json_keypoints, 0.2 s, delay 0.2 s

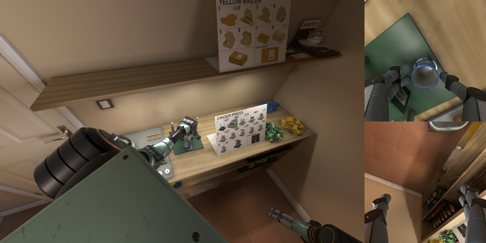R 421 -270 1036, 25 0 -97, 0 100 0, 126, tips 0 -75 146, 12 74 147, -12 74 147. L 508 342 913, 2 -1 -100, -93 -36 -2, 53, tips 0 36 145, 12 -35 147, -12 -34 146. Base. Head 41 48. Camera 112 53 1705, 50 44 -74, 66 -75 0
{"right": {"points": [390.1, -270.2, 1151.7, 420.4, -343.1, 1035.4, 420.6, -197.0, 1035.7], "thumb": [0.0, -74.9, 145.6], "index": [11.5, 73.6, 146.7], "middle": [-11.5, 73.6, 146.7]}, "left": {"points": [505.3, 343.1, 1032.7, 473.7, 328.5, 912.2, 542.1, 354.5, 913.3], "thumb": [0.0, 35.9, 145.1], "index": [11.5, -34.6, 146.8], "middle": [-11.5, -34.3, 146.4]}, "base": [0.0, 0.0, 0.000], "head": [0.723, 0.836]}

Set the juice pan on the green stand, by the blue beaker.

{"right": {"points": [390.2, -270.4, 1151.5, 420.5, -343.3, 1035.3, 420.7, -197.2, 1035.5]}, "left": {"points": [504.8, 343.5, 1048.1, 472.9, 328.8, 927.6, 541.9, 355.0, 928.7], "thumb": [0.0, 36.3, 145.1], "index": [11.5, -35.5, 146.8], "middle": [-11.5, -35.3, 146.5]}, "head": [0.721, 0.837]}
